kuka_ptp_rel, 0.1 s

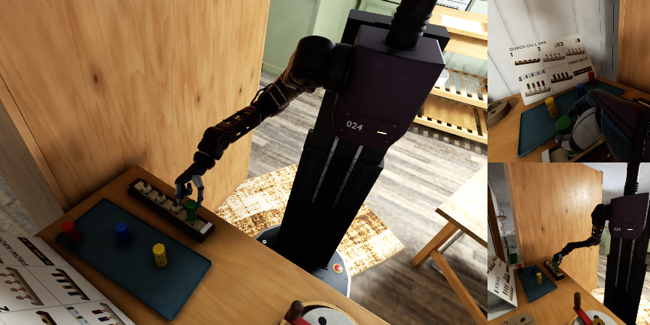R joints -41 17 36 121 50 -32 47, 312 -370 98, 65 44 -61, 56 -83 0, 17, tips 12 18 104, 13 58 105, 5 37 53, -8 36 47, -18 35 42. Torso joints 759. Base. Camera 742 -116 739, -70 -19 -69, -34 94 8

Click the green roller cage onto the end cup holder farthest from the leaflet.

PTP_REL {A1 0.03, A2 0.32, A3 0.18, A4 0.28, A5 0.16, A6 -0.37, A7 0.22}
GRIP(38.6)
SET_thumb({thumb_x 0.5, thumb_y -5.6, thumb_z 0.0})
SET_index({index_x 0.1, index_y 6.3, index_z -0.1})
SET_middle({middle_x 0.0, middle_y -0.5, middle_z 3.0})
SET_ring({ring_x 0.0, ring_y -0.6, ring_z 1.6})
SET_little({little_x 0.4, little_y -1.5, little_z 1.5})
